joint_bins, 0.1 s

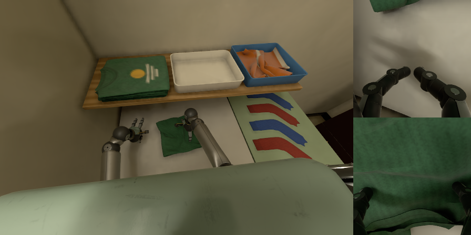R joints 7 -2 -13 78 -4 -85 13, 490 -130 773, 0 0 -100, 100 8 0, 119, tips 0 -69 145, 23 103 129, 0 68 146, -23 102 129. L joints -11 -1 7 106 -38 -71 29, 467 194 846, 36 -15 -92, -93 1 -37, 4, tips 0 12 145, 23 -102 130, 0 -10 147, -23 -103 129. Torso joints 892. Base. Head -6 59. Camera 120 -7 1603, 51 -6 -86, -11 -99 0

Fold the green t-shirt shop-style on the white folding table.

125 127 129 131 133 128 134 211 128 128 128 128 128 128 128 128 128 128 128 128 128 128 128 128 128 128 128 8 128 128 128 128 128 128 128 128 128 128 128 128 128 128 128 128 128 128
